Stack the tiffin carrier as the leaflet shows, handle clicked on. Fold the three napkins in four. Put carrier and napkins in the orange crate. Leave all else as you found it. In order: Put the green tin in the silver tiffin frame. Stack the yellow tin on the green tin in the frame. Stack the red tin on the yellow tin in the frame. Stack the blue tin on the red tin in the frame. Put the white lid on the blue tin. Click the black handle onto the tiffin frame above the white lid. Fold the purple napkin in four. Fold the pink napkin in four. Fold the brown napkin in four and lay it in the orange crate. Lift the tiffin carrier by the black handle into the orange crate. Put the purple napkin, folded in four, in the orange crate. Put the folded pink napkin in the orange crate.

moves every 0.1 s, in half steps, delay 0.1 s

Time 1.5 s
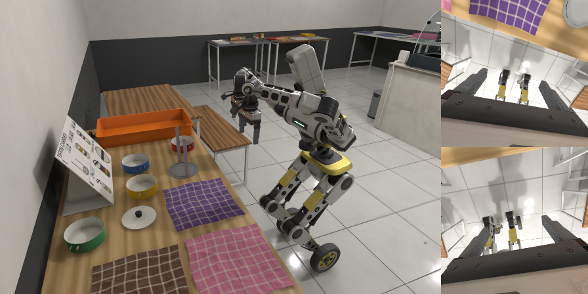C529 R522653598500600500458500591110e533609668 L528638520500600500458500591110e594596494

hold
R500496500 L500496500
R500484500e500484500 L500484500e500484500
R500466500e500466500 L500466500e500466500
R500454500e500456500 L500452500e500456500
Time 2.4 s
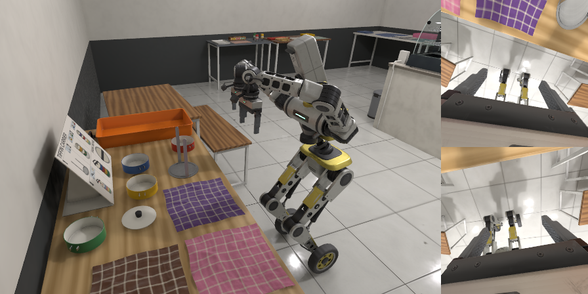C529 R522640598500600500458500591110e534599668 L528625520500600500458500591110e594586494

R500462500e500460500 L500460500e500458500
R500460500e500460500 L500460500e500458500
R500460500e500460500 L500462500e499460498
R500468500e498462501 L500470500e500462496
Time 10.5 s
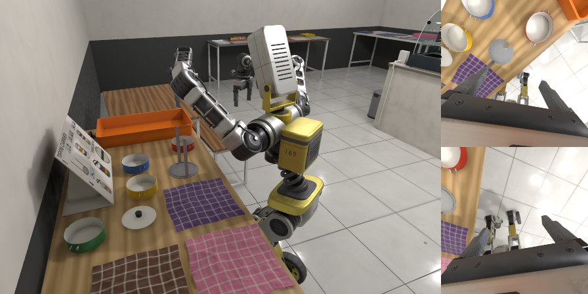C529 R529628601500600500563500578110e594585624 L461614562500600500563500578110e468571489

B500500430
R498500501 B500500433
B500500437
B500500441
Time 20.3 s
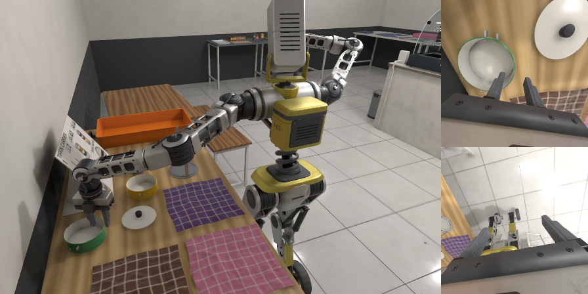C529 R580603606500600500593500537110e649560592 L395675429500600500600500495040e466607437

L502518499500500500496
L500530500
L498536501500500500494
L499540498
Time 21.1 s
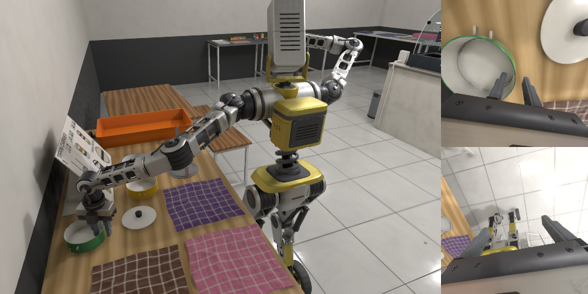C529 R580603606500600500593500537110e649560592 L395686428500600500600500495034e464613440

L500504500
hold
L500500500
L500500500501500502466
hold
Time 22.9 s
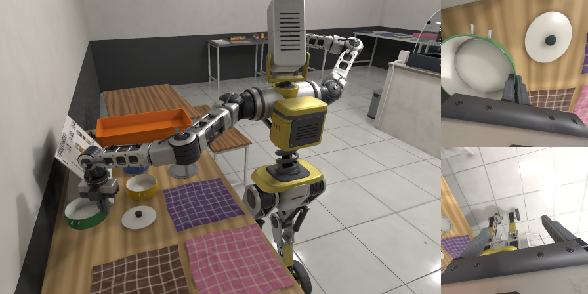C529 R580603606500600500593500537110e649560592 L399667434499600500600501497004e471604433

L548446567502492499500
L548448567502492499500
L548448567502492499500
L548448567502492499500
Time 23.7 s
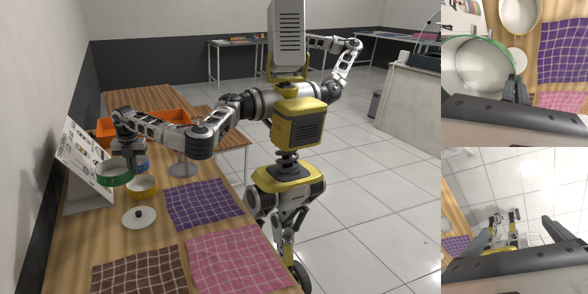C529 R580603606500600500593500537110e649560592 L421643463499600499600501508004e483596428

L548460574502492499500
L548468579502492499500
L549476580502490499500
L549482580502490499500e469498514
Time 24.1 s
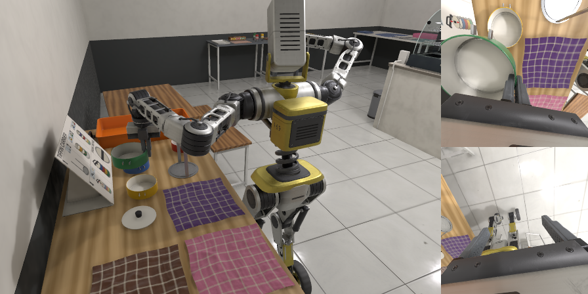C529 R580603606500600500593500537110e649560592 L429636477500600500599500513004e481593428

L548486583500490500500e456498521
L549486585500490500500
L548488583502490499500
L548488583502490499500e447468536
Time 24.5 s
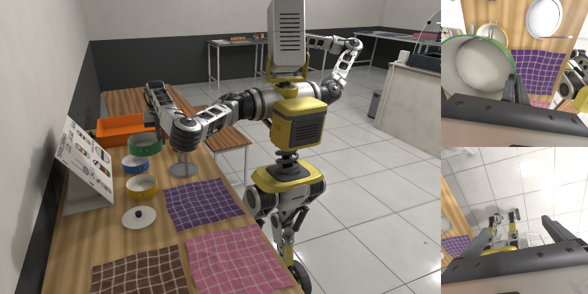C529 R580603606500600500593500537110e649560592 L441632497500600499598500522004e473591432

L546490584500490500500
L547494586500490500500
L547496586503490501500
L545500585503490501500
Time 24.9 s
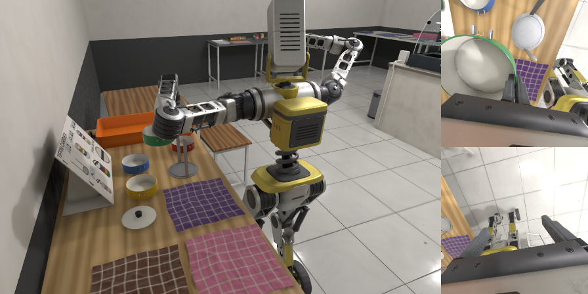C529 R580603606500600500593500537110e649560592 L451630515500600500596500529004e459587442

L543504586500492500500
L541510587500494500500
L538512586500494500500
L534512575500494500500
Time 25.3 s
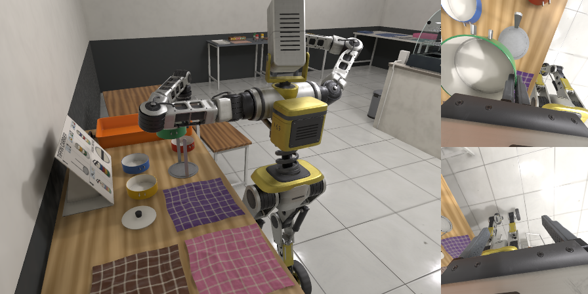C529 R580603606500600500593500537110e649560592 L460632533500600500594500534004e442590462

L527510563502494499500
R500500500 L520506546
L515504533501498502500
L507502517
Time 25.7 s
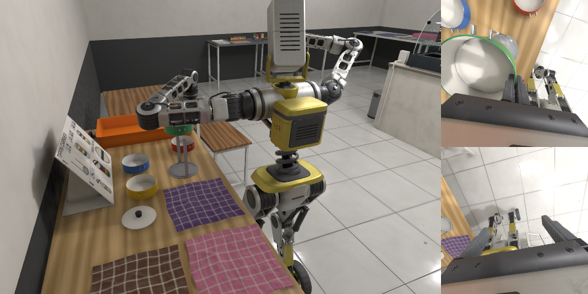C529 R580603606500600500593500537110e649560592 L466634545501600500593499537004e435597481

L503500505
hold
hold
L500502500
L500508500498498501500
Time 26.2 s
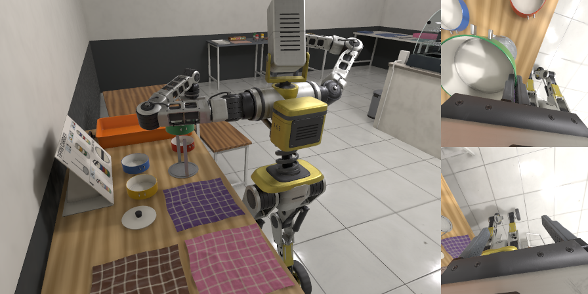C529 R580603606500600500593500537110e649560592 L466634547500600501593500537004e434598485

L500512500498496501500
L500516500500496500500
L500520500
L500524500
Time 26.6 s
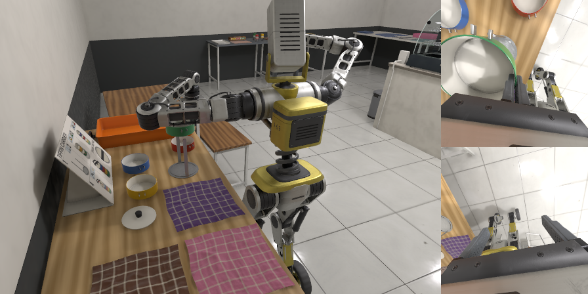C529 R580603606500600500593500537110e649560592 L466636547500600500592500539004e434598485

L500524500
L500524500
L500522500
L500518500
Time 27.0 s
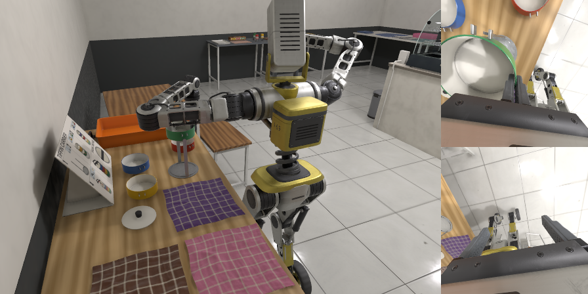C529 R580603606500600500593500537110e649560592 L466642547500600500592500539004e434599483

L500514500
L500508500
L500504500
hold
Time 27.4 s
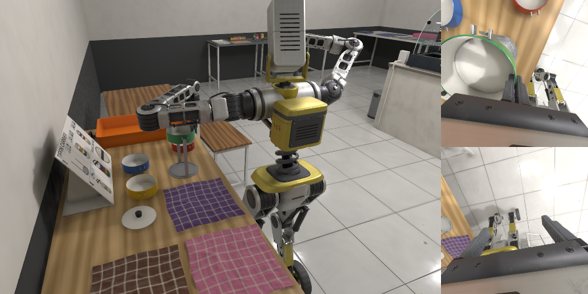C529 R580603606500600500593500537110e649560592 L466645547500600500592500539004e435599483

hold
hold
L500504500
L500510500
L499520498
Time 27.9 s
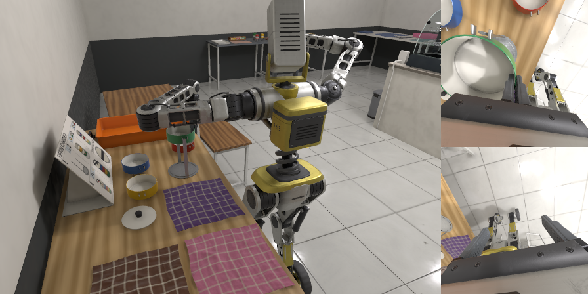C529 R580603606500600500593500537110e649560592 L466646547500600500592500539004e435599483

L499526498
L500534500
L500540500
L500548500
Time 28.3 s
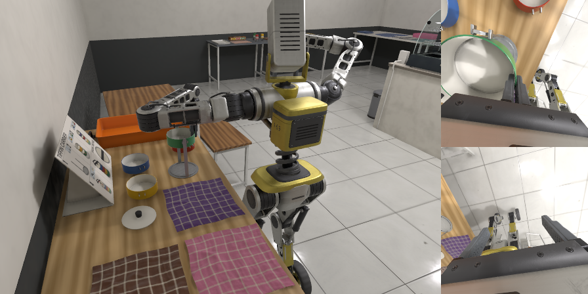C529 R580603606500600500593500537110e649560592 L466651547500600500592500539004e435600482

L500552500
L500556500
L500556500
L500556500e499506510
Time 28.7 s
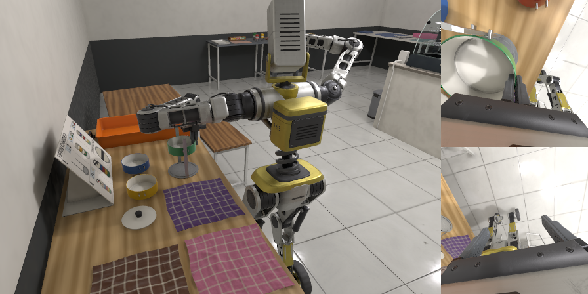C529 R580603606500600500593500537110e649560592 L466662547500600500592500539004e435602482

L500554500
L500554500
L501556497
L500550500
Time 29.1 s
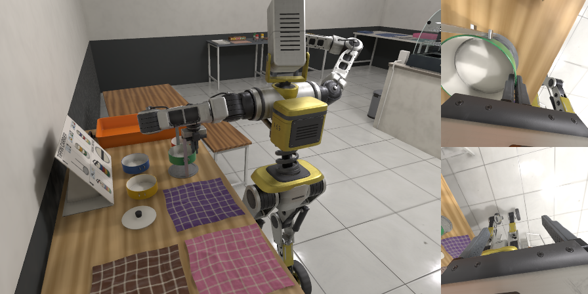C529 R580603606500600500593500537110e649560592 L466675547500600500592500539004e435604484

L500542500
L497534499
L499528498
L500522500
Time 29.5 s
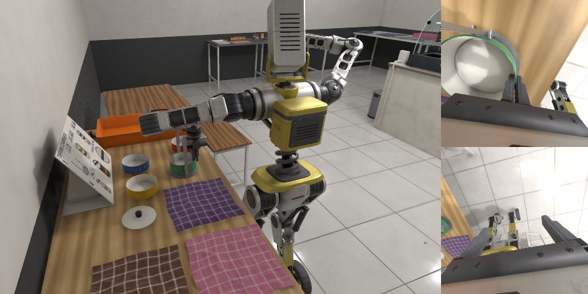C529 R580603606500600500593500537110e649560592 L466684547500600500592500539004e435607485

L501514502
L500508500
hold
hold
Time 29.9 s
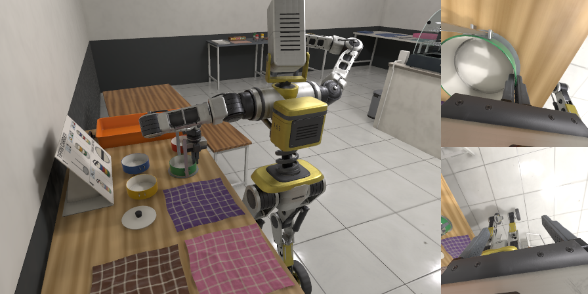C529 R580603606500600500593500537110e649560592 L466688547500600500592500539004e435609486

L499502498500500500523
hold
L500502500
hold
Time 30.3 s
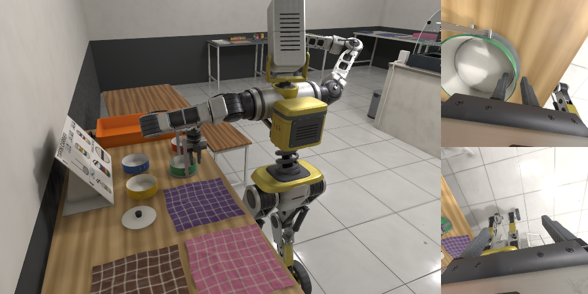C529 R580603606500600500593500537110e649560592 L466688547500600501592500539027e435609486

hold
hold
L500486500
L500472500
L500454500
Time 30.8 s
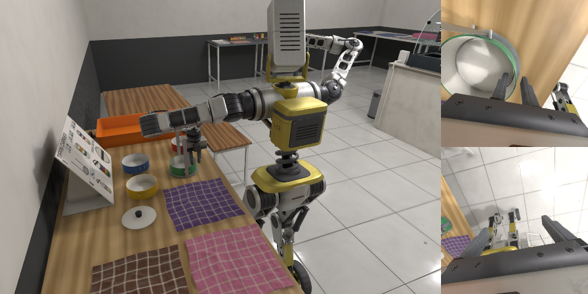C529 R580603606500600500593500537110e649560592 L466686547500600501592500539027e435608486

L500440500500500500503
L500424500
L500412500
L500406500
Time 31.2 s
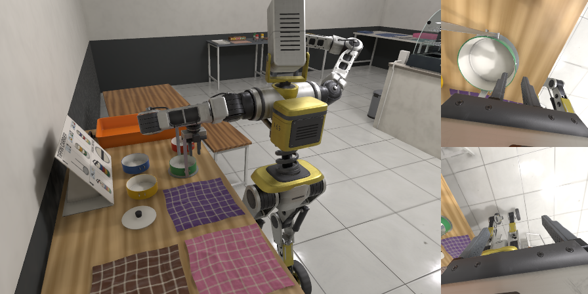C529 R580603606500600500593500537110e649560592 L466675547500600501592500539030e435604483

L500406500
L500406500
L500406500499500498503
L494408494
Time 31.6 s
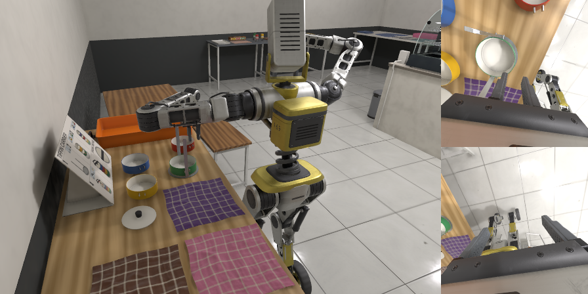C529 R580603606500600500593500537110e649560592 L466652547500600501592500539031e435600481

L487414485
L471434466498504501500
L453458446498506501500
L442482432500508500500
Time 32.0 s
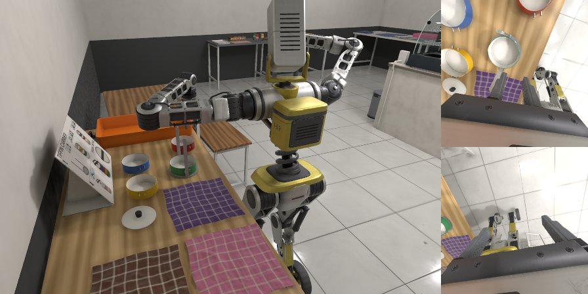C529 R580603607500600500593500537110e649560592 L462636542500600500593500537033e436596478

L440496428500508500504e549466397
L439502427500508500500e555476408
L438502429500506500500e557480419
L437502428500506500500
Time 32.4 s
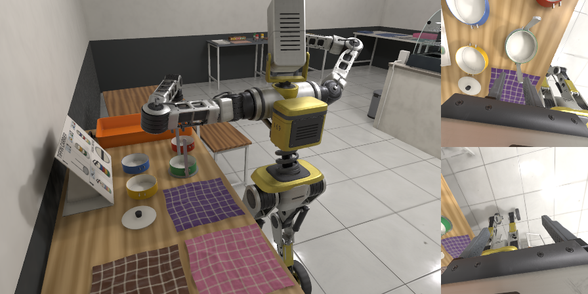C529 R580603606500600500593500537110e649560592 L449635526500600501595500532037e446589457

L437504428500508500500
L438508429498508501500
L442518432498508501503
L452542445498506501500
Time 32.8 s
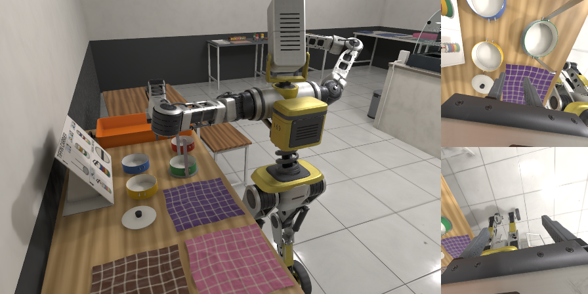C529 R580603606500600500593500537110e649560592 L436636511500600500596500528037e458585444

L464566461e517502486
L476584479500502500500e502508496
L485590490e493508504
L491594496e485504511
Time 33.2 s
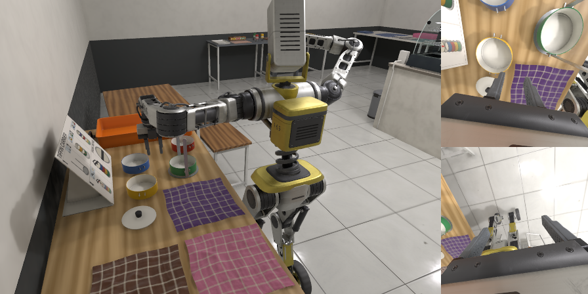C529 R580603606500600500593500537110e649560592 L429651504501600500597499525040e462585440

L494592497e482506513
L494580497e482508513
L495566499
L495550499
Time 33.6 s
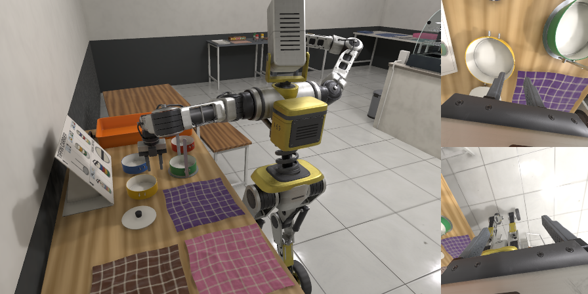C529 R579603606500600500593500537110e649560592 L427669503501600500597499525040e458587443

L497534499
L499516498
L500504500
hold
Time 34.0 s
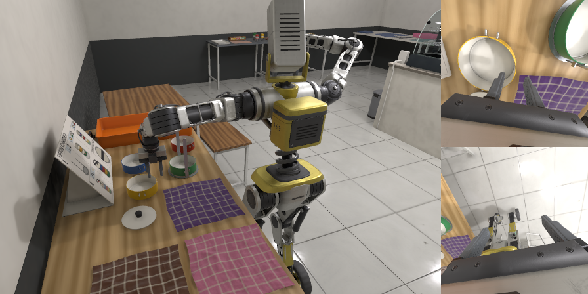C529 R580603606500600500593500537110e649560592 L427675503500600500597500525040e456587445

hold
L500508500
L500518500501500502496
L502530499
L502538499498500501496
L500542500
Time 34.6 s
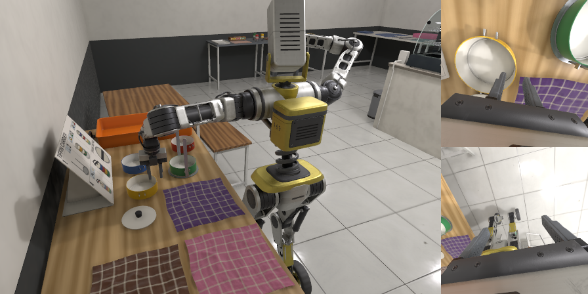C529 R580603606500600500593500537110e649560592 L427679503500600501597500525036e455588446

L500540500
L502532499
L502524499
hold
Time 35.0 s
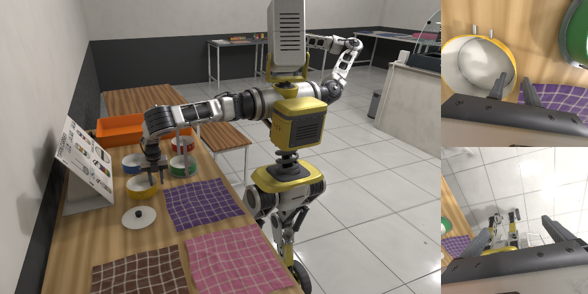C529 R580603606500600500593500537110e649560592 L427687503500600500597500525034e451589450

L500504500
hold
hold
L500500500500500500465
hold
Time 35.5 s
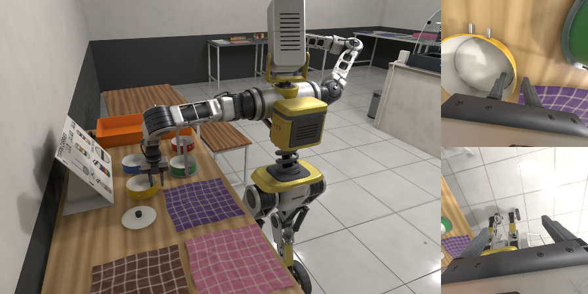C529 R580603606500600500593500537110e649560592 L427689503500600500597501525034e450589451

hold
hold
hold
hold
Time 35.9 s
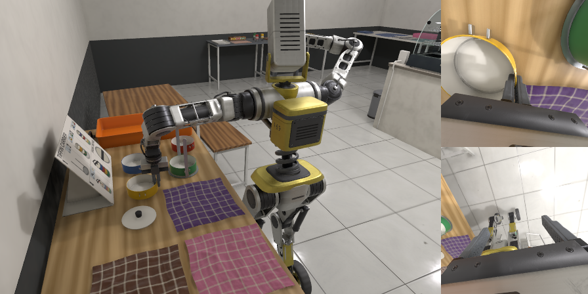C529 R580603606500600500593500537110e649560592 L427689503500600500597500525004e450589451

L500486500e509500488
L500470500e515498482
L501452502e521494476
L503438501
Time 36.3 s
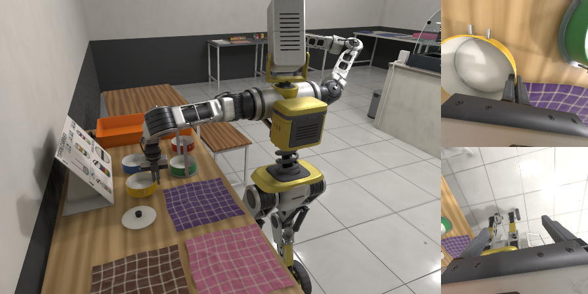C529 R579603606500600500593500537110e649560592 L427685503500600500597500525004e452589449

L501422502
L501410502
L503404501
L503402501e526492478
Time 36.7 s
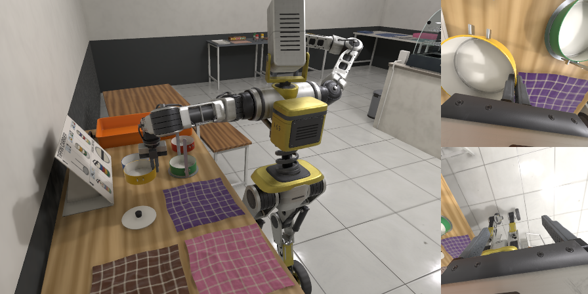C529 R580603606500600500593500537110e649560592 L428670503500600500597501525004e457586444

L503404501e520498484
L501404502e515498487
L502404503e509496492
L506406506e502498499
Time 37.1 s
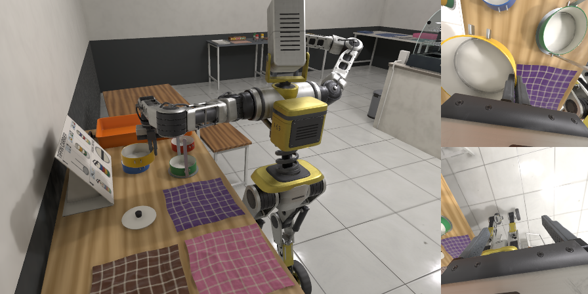C529 R580603606500600500593500537110e649560592 L428649503500600500597501525004e462585440

L519418521500498500500
L536432542500496500500
L552460558500496500500
L560484567500494500500
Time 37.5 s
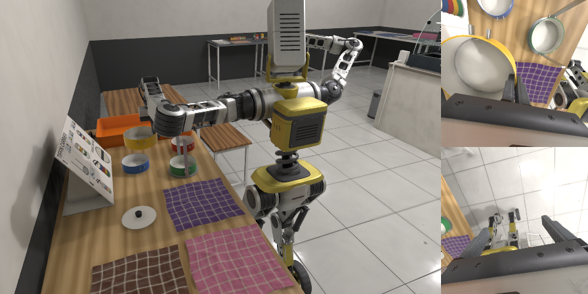C529 R580603606500600500593500537110e649560592 L434630509499600500596501527004e460585442

L563498572500494500500
L564502574502494499500
L564502574502494499500
L564502571500492500500
